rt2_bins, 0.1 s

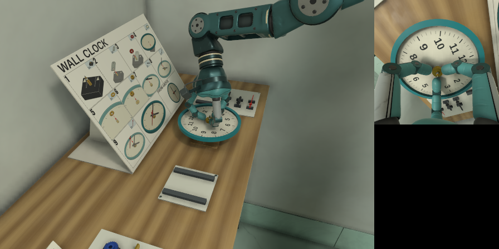R 395 368 910, 0 1 -100, 100 -1 0, 22, tips 0 -19 137, 17 10 137, -17 10 136. Base. Camera -207 576 1354, 79 -19 -58, -24 -97 -2

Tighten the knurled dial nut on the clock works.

0 128 128 128 128 128 128 221 128 129 128 126 127 128 129 127 128 128 128 128
